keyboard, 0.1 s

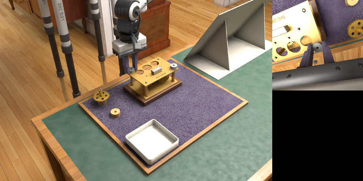R -43 586 857, 0 100 0, -84 0 -54, 23. Base. Camera 697, -3 63 78, 100 4 0

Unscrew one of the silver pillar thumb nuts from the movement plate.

> q12 x23
